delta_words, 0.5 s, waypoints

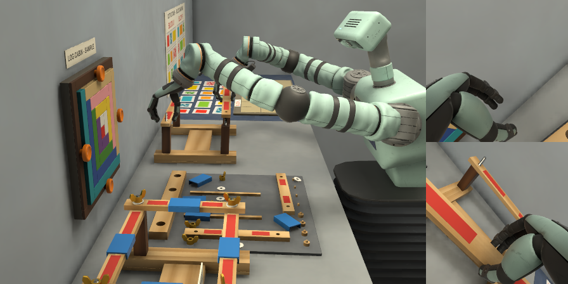R 45 439 1709, 7 100 5, -100 7 5, 25, tips 12 18 104, 17 55 105, 3 56 105. L -137 401 1343, -1 100 0, 100 1 -4, 35, tips 13 -16 104, 17 -63 105, 4 -63 105. Base. Camera 625, 0 33 94, 100 0 0

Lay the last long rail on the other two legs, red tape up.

R right 1 down 4 tipnear 2 close 15t501516496i500489497m501495499 L right 0t500500500i500500500 B500500500
